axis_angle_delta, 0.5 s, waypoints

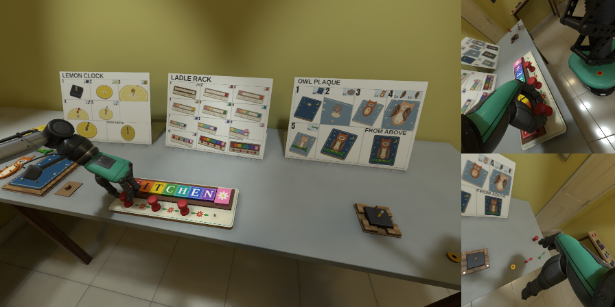R 421 -411 270, -1 0 -100, 69 -72 -1, 96, tips 15 -12 123, 21 106 124, 4 106 125, -13 107 122, -28 104 102. L 431 405 57, 0 3 -100, -7 100 3, 23, tips 16 -27 124, 24 -66 124, 6 -64 124, -10 -42 56, -22 -42 51. Base. Head 11 32. Camera 149 18 494, 75 17 -63, 20 -98 -3

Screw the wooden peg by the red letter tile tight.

right position: 0.0 0.0 0.0; thumb: 0.0 0.0 0.0
left position: 0.1 0.4 0.0; rotation: 0.01 -0.04 1.00 55.4; gripper: 4.1; thumb: 0.0 0.8 0.0; index: 0.0 -0.9 0.0; middle: 0.0 -0.9 0.1; ring: 0.0 0.1 0.6; little: 0.0 0.2 0.5
base: 0.0 0.0 0.0
head: 0.1 -0.1
